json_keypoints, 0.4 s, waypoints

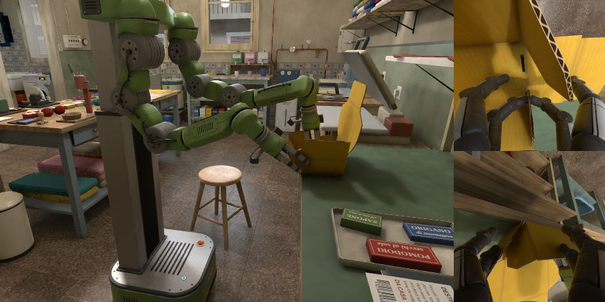R 580 -152 866, 64 42 -64, -55 84 0, 106, tips 18 -60 146, 18 61 146, -18 61 146, -18 -62 146. L 670 73 846, 22 8 -97, 7 99 10, 98, tips 18 73 146, 18 -41 146, -18 -6 139, -18 7 140. Base. Camera 558 -1094 1218, -20 92 -33, 98 21 0
{"right": {"points": [503.1, -203.0, 943.1, 614.2, -205.0, 865.6, 545.2, -99.9, 865.9], "thumb": [18.4, -60.4, 146.4], "index": [18.4, 61.3, 146.2], "middle": [-18.4, 60.9, 146.5], "ring": [-18.4, -62.2, 146.3]}, "left": {"points": [643.3, 64.1, 962.3, 674.2, 131.9, 851.3, 665.5, 15.0, 840.0], "thumb": [18.3, 73.2, 146.2], "index": [18.4, -40.5, 146.0], "middle": [-18.4, -6.4, 138.8], "ring": [-18.4, 7.2, 139.6]}, "base": [0.0, 0.0, 0.000]}

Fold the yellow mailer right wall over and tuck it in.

{"right": {"points": [503.7, -202.8, 943.2, 615.0, -204.9, 865.7, 545.4, -99.3, 866.1], "thumb": [18.4, -60.5, 146.4], "index": [18.4, 61.9, 146.3], "middle": [-18.4, 60.3, 146.2], "ring": [-18.4, -59.2, 147.0]}, "left": {"points": [643.8, 65.3, 957.1, 674.1, 133.3, 845.7, 664.6, 14.8, 834.7], "index": [18.4, -42.4, 148.0], "middle": [-18.4, 5.3, 132.3], "ring": [-18.4, -5.2, 132.7]}, "base": [0.5, -0.1, 0.000]}
